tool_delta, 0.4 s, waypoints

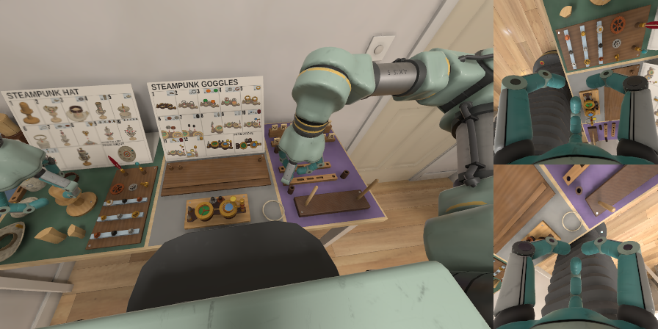R 116 376 265, 0 100 0, 50 0 -87, 20, tips 0 -18 133, 16 9 132, -15 9 133. L -414 354 190, 0 100 0, -42 0 91, 36, tips 0 26 132, 23 -13 132, -23 -13 133. Base. Head -8 52. Camera 1389, 0 79 61, 100 0 0

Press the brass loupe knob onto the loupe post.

R600542481500500500500t500500500i500500500m500500500 L500500500500500500499t500499500i500500500m501500500 B500500500
